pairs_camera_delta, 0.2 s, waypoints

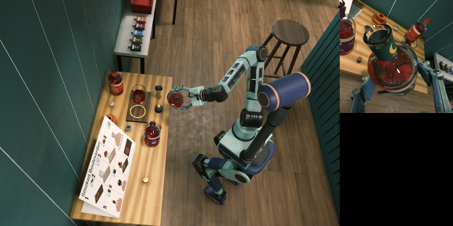R 33 -79 1583, -76 6 64, -21 -97 -15, 88. Base. Camera 2330, 7 -54 -84

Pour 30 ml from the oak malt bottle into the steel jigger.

position x=-11 y=-51 z=+21 rotation rx=+4.2 ry=+0.3 rz=+1.3 grip=-10 | base forward=+0 left=+0 turn_left=+0.0
